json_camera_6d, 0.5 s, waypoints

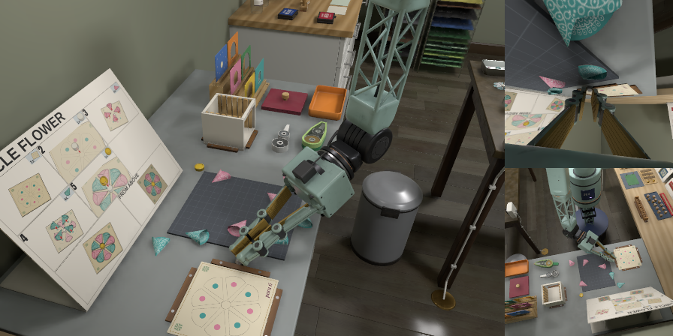R -14 162 819, -73 67 -13, 54 45 -71, 14. Camera 666, 1 -78 -62
{"arm": {"position": [-0.014, 0.162, 0.819], "rotation": [0.417, 0.591, 0.691, 0.537, 0.453, -0.712], "gripper": 0.014}}

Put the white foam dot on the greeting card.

{"arm": {"position": [-0.024, 0.160, 0.765], "rotation": [0.464, 0.558, 0.688, 0.460, 0.512, -0.726], "gripper": 0.010}}
